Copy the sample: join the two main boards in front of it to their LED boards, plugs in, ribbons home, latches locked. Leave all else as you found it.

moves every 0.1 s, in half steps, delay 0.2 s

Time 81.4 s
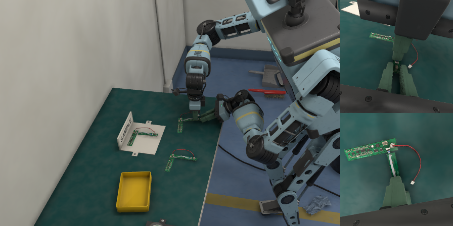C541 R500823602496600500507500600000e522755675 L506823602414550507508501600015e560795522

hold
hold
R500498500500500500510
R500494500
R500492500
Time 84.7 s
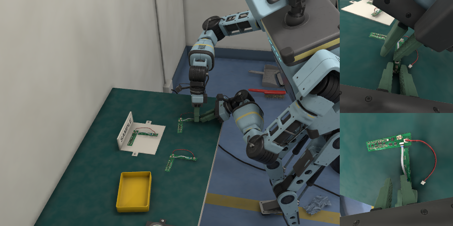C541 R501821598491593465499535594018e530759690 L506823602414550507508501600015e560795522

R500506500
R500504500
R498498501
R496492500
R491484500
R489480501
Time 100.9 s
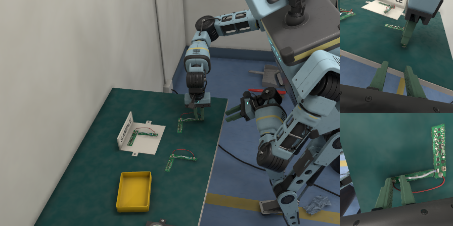C541 R505821601505600497400505508016e521750676 L533816595414550507508500600034e569799516

hold
R502498499
hold
hold
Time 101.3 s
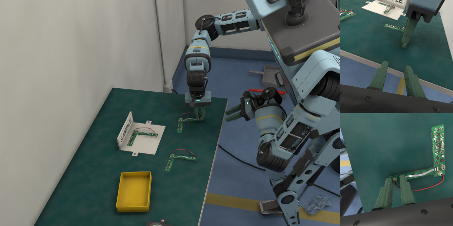C541 R506820601505600497400505509016e521749676 L533816595414550507508500600034e569799516

R501490497
R504476494499498498524
R505454491500500500500 L500498500
R509438491500504500500 L502494499
R514430497500516500500 L500478496
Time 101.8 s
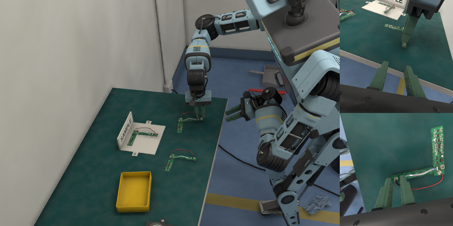C541 R506816601505600497400505508026e520747676 L533816595414550507508500600034e569799516

R519430506500530500500 L499460494e502502499
R524428517500542500500 L497442490e517510503
R527426523500550500500 L499436489e529518508
R522442518500542500500 L500452491e526514507
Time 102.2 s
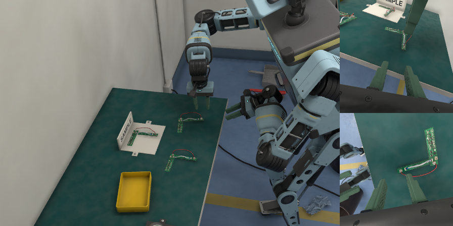C541 R510801601504600496403505524040e520740680 L533810594414550507508500600034e570800516

R515462513500528500500 L500476496e519510506
R505482506502514499500 L499490498
hold
hold
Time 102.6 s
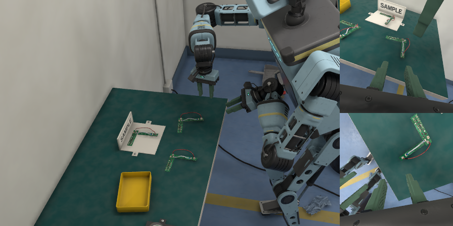C541 R514790605502600495413505548040e521736684 L533802592414550507508500600034e574802517

hold
hold
hold
hold
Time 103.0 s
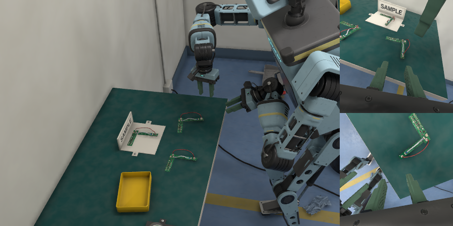C541 R514790605503600496413505549040e521736684 L533801592414550507508500600034e574802517

hold
hold
hold
hold
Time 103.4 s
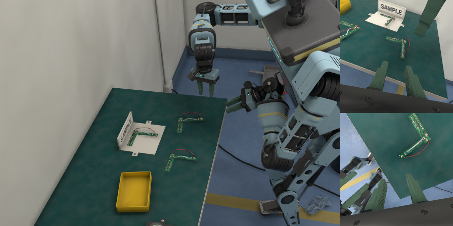C541 R514790605503600496413505549040e521736684 L533801592414550507508500600034e574802517

hold
hold
hold
hold
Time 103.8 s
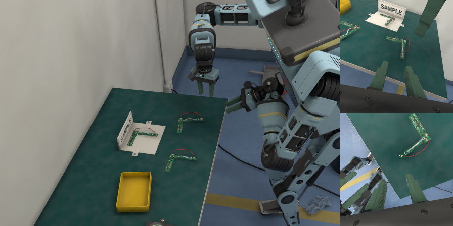C541 R514790605503600496413505549040e521736684 L533801592414550507508500600034e574802517

done
